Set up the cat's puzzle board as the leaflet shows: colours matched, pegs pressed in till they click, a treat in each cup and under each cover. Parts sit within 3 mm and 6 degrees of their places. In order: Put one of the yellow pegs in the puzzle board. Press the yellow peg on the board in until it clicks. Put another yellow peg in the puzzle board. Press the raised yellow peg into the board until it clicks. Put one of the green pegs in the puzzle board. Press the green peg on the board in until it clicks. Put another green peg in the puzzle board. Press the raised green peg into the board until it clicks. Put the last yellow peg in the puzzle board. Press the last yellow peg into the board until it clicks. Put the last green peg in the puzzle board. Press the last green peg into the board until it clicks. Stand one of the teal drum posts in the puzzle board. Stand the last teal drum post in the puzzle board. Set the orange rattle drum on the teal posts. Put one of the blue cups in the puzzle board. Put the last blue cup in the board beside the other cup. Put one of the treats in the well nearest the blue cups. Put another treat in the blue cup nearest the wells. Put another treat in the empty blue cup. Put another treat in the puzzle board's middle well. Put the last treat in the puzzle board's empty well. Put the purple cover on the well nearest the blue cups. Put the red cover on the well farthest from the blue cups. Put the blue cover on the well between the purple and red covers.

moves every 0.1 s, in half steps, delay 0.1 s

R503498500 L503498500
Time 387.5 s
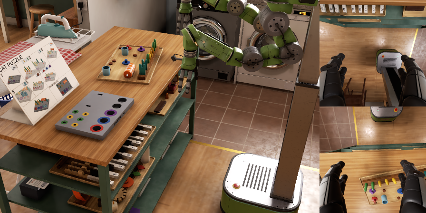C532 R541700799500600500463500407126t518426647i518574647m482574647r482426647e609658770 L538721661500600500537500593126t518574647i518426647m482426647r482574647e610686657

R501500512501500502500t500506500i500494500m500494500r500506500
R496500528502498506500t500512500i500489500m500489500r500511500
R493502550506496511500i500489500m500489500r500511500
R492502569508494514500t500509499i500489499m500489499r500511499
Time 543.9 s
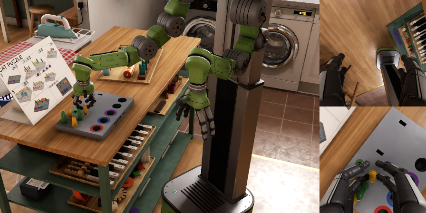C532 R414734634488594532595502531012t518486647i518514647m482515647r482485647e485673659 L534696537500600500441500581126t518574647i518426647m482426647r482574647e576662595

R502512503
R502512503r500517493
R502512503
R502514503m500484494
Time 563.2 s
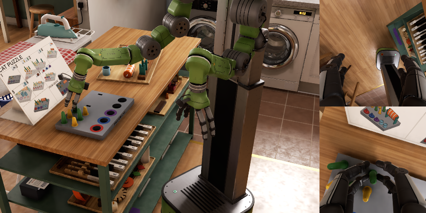C532 R399735635465594502503499600012t518486647i518514647m482515647r482485646e489678669 L534696537500600500441500581126t518574647i518426647m482426647r482574647e576662595

hold
Rt500497500i500502500m500487495r500513495
R502504503t500491500i500508500m500493496r500507496
R502502503t500489500i500511500m500498496r500502496
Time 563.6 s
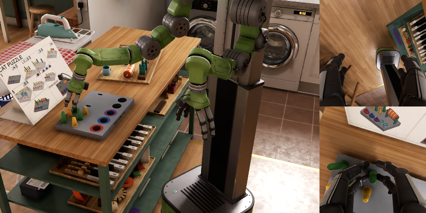C532 R399735635465594502503499600014t518485647i518515647m482515647r482485646e489678669 L534696537500600500441500581126t518574647i518426647m482426647r482574647e576662595

R502500503t500491500m500500497r500500497
R504494502m500502498r500498498
R503480500m500503499r500497499
R503466500m500505500r500496500
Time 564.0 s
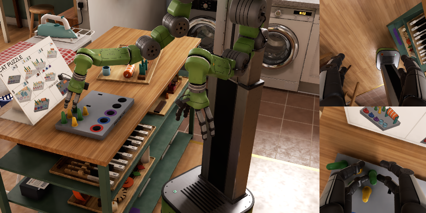C532 R399735635466594502503499600034t518475647i518525647m482517644r482483644e489678670 L534697537500600500441500581126t518574647i518426647m482426647r482574647e576662595

R501448502m500507502r500493502
R501440502m500507503r500493503
R501458502
R501484502
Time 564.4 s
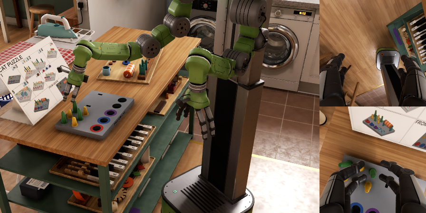C532 R399724635465594502503499600035t518474647i518526647m482524646r482476646e489676669 L534696537500600500441500581126t518574647i518426647m482426647r482574647e576662595

hold
hold
Rt500503500i500496500m500497500r500502500
Rt500505500i500494500m500495500r500505500
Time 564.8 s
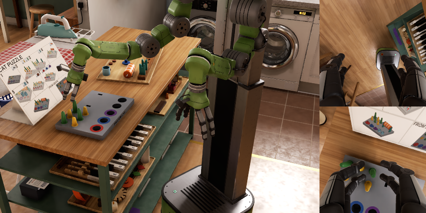C532 R399724635466594502503499600035t518474647i518526647m482525647r482475646e489675669 L534696537500600500441500581126t518574647i518426647m482426647r482574647e576662595

Rt500505500
Rt500505500i500494500m500495500r500505500
Rt500505500i500494500m500495500r500505500
Rt500505500i500494500m500495500
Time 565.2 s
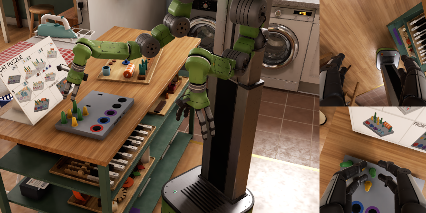C532 R399724635465594502503499600022t518481647i518519647m482520647r482480646e489675669 L534696537500600500441500581126t518574647i518426647m482426647r482574647e576662595

Rt500505500i500494499m500495500r500505500
Rt500505500i500494499m500495500r500505500
Rt500505500i500494500m500495500
Rt500505500i500495500m500495500r500505500
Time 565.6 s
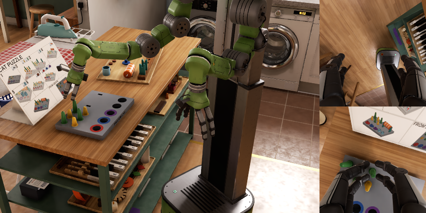C532 R399724635465594502503499600009t518487647i518512646m482514647r482486646e489675669 L534696537500600500441500581126t518574647i518426647m482426647r482574647e576662595

Rt500505500i500495500m500495500r500505500
Rt500505500i500494500m500495500r500505500
Rt500505500m500495500r500505500
Rm500495500r500505500
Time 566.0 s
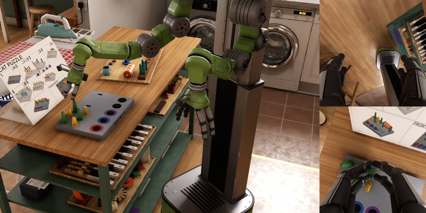C532 R399724635465594502503499600000t518493647i518507647m482508647r482491647e489675669 L534696537500600500441500581126t518574647i518426647m482426647r482574647e576662595

Rt500502499i500497499m500499500r500501500
Rt500506498i500492497m500494498r500506498
R504498502m500494497
Rt500506498
R502498503t500505498i500493497
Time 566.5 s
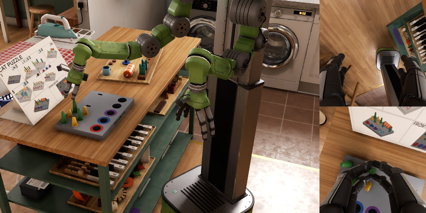C532 R399724636465594502503499600000t518494647i518506648m482506647r482493647e489675669 L534696537500600500441500581126t518574647i518426647m482426647r482574647e576662595

R502500503r500504498
R502502503
R504504502t500504498i500494497
R503506500
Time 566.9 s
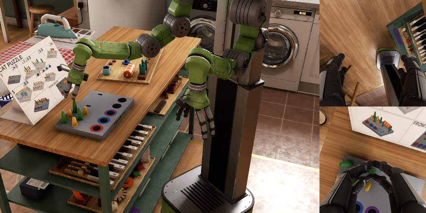C532 R399724636465594502503499600000t518494647i518506648m482506646r482493647e489675669 L534696537500600500441500581126t518574647i518426647m482426647r482574647e576662595

R502508499r500505498
R500512497
R502528499t500504498i500493497
R503542500
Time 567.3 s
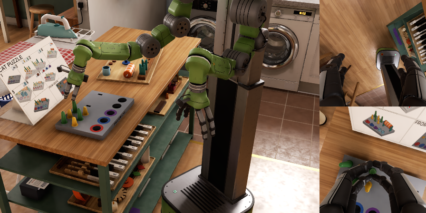C532 R399725635465594502503499600000t518494647i518506647m482506646r482493646e489675669 L534696537500600500441500581126t518574647i518426647m482426647r482574647e576662595

R504540505
R502534503t500503498
hold
R501532504i500494497
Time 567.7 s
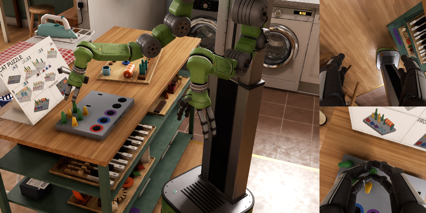C532 R399727635465594502503499600000t518494647i518506647m482507645r482493646e488676669 L535696537500600500441500581126t518574647i518426647m482426647r482574647e576662595

R501528504
R501512504t500498499i500500499m500499500r500501500
R501490504t500489500i500511500m500508501r500492501
R501468504t500483500i500518500m500514501r500486501
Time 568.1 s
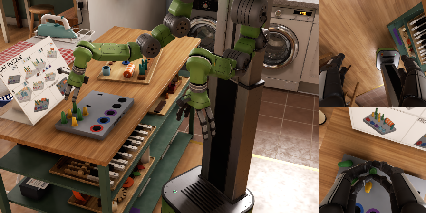C532 R399727635466594502502499600000t518492646i518506647m482507646r482493646e488676669 L535697536500600500441500581126t518574647i518426647m482426647r482574647e576662595

R498448507500502503500m500514501r500486501
R492454526500510503500t500492500
R482470549500520500500t500498500i500504500r500496500
R474482568500528500500i500501500m500502500
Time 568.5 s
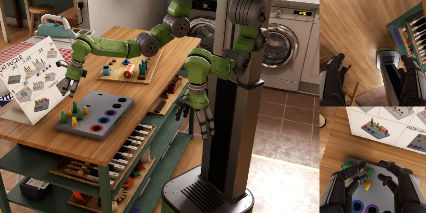C532 R397719638465594503507499600030t518476647i518523647m482521647r482479647e488674670 L534696537500600500441500581126t518574647i518426647m482426647r482574647e576662595

R468490580500532500500t500501500
R468494584500534500500i500499500
R471494585500536500500
R477494585502536499500t500501500
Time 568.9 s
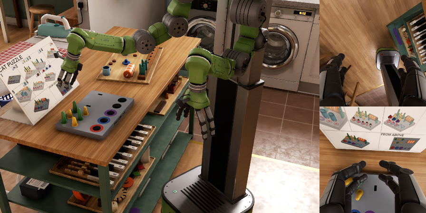C532 R391717655467594511530500595030t518477647i518523647m482522647r482478647e484672673 L534696537500600500441500581126t518574647i518426647m482426647r482574647e576662595

R483492586500534500500
R488494587501534502500
R490494586501534502500
R493496586500534500500
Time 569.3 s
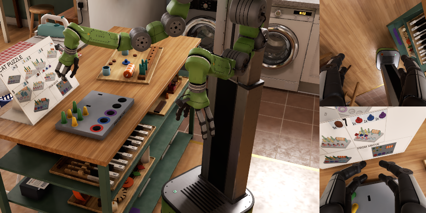C532 R387716673471594519553500585028t518478647i518522647m482522647r482478647e480670678 L534696537500600500441500581126t518574647i518426647m482426647r482574647e576662595

R494498585502534499500
R497498575502530499500
R500496563501524502500
R503496548501520502500
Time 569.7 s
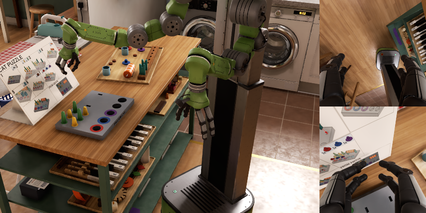C532 R386716690477594525571499570028t518478647i518522647m482522647r482478647e477669683 L534696537500600500441500581126t518574647i518426647m482426647r482574647e576662595

R504496535500514500500
R503498518500508500500
hold
R503498500
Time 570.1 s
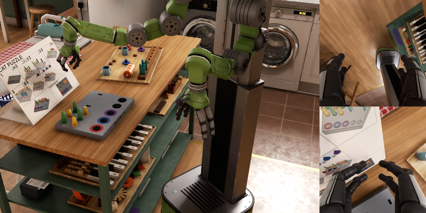C532 R386716697479594527577499563028t518478647i518522647m482522647r482478647e476668686 L534696537500600500441500581126t518574647i518426647m482426647r482574647e576662595

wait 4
R504498499
hold
hold
hold
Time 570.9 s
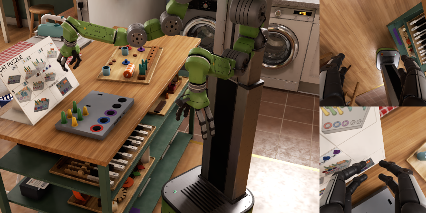C532 R386715696479594527577499564028t518478647i518522647m482522647r482478647e476669686 L534696537500600500441500581126t518574647i518426647m482426647r482574647e576662595

B502502500
B506511500
B512523500
B518534499
B524543499
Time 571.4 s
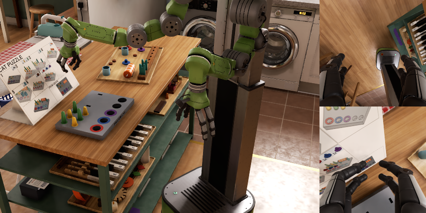C532 R387716693479594526577500563028t518478647i518522647m482522647r482478647e476669681 L534696534500600499441501581126t518574647i518426647m482426647r482574647e577662590

B528552499
B530556500
B530557500
B529556499
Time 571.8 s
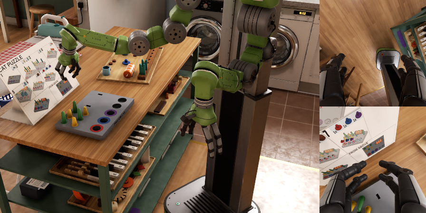C532 R390715668479594527577499563028t518478647i518522647m482522647r482478647e480669657 L538697508500600500441500581126t518574647i518426647m482426647r482574647e580662567

B527552499
B524545499
B519535500
B514525500
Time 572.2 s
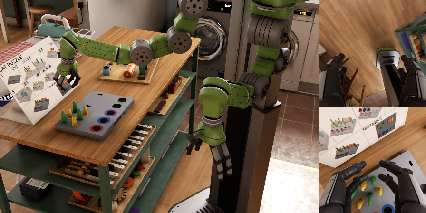C532 R394715644479594527578499563028t518478647i518522647m482522647r482478647e483669634 L541697484500600500441500581126t518574647i518426647m482426647r482574647e584662543

B507514500
hold
hold
hold
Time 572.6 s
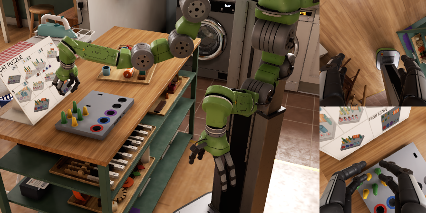C532 R395715636479594528578499563028t518478647i518522647m482522647r482478647e485669626 L542697475500600500441500581126t518574647i518426647m482426647r482574647e585661535

hold
hold
hold
hold
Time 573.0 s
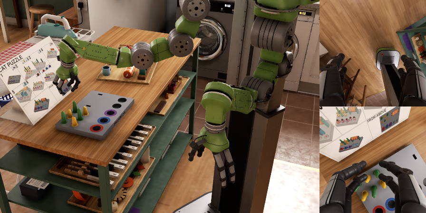C532 R395716638479594527578499563028t518478647i518522647m482522647r482478647e484669626 L542696477500600500441500581126t518574647i518426647m482426647r482574647e584662535

hold
hold
hold
R499496518500506500500
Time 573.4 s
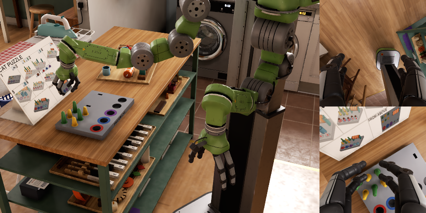C532 R395715637479594527578499563028t518478647i518522647m482522647r482478647e485669626 L542697476500600500441500581126t518574647i518426647m482426647r482574647e585662535

R498492534500514500500
R497492552500522500500
R498492567500528500500
R503494580500534503500
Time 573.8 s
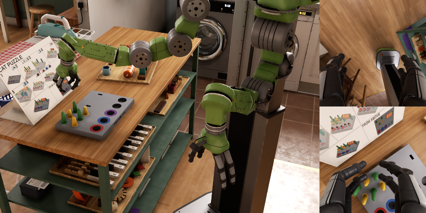C532 R394715644481594529583499556028t518478647i518522647m482522647r482478647e482667628 L542696477500600500441500581126t518574647i518426647m482426647r482574647e585662535

R509494588500536503500
R516496591500538500500
R521494590500538500500
R527496588500538500500
